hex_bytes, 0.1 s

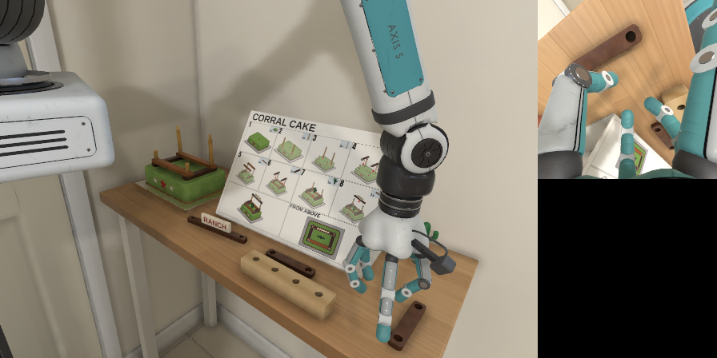R 202 375 432, -1 100 1, -82 -1 58, 47, tips 0 -31 146, 111 -36 131, 19 25 146, -18 25 146, -106 -34 136. Base. Camera 1257, 1 39 92, 100 -3 0

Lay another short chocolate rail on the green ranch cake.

7B1739868800802875B46800800800800800800800800800800800800800800800800800800
